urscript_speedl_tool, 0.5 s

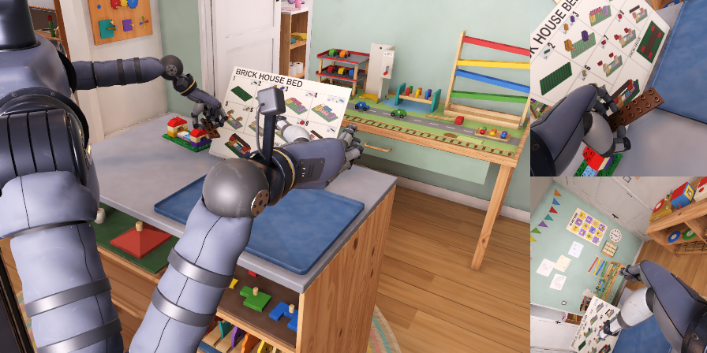R 76 247 622, 0 -3 100, 98 19 1, 96, tips 15 -12 123, 21 106 124, 4 106 125, -13 107 122, -28 104 102. L -165 533 1301, 1 100 -6, -96 -1 -29, 16, tips 18 -25 107, 17 -67 107, 7 -45 63, -10 -42 56, -22 -42 51. Base. Camera 1421, 1 47 88, 100 -2 0

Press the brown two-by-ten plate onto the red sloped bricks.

speedl(in_tool([0.000, 0.000, 0.000, 0.00, 0.00, 0.00]), a=5) # right
rq_move(0) # right
set_thumb([0.000, 0.000, 0.000]) # right
set_index([0.000, 0.000, 0.000]) # right
set_middle([0.000, 0.000, 0.000]) # right
set_ring([0.000, 0.000, 0.000]) # right
set_little([0.000, 0.000, 0.000]) # right
speedl(in_tool([-0.266, 0.063, -0.028, 0.04, 0.04, -0.74]), a=5) # left
rq_move(252) # left
set_thumb([0.000, 0.000, 0.000]) # left
set_index([0.000, 0.000, 0.000]) # left
set_middle([0.000, 0.000, 0.000]) # left
set_ring([0.000, 0.000, 0.000]) # left
set_little([0.000, 0.000, 0.000]) # left
set_base([0.000, 0.000, 0.000])
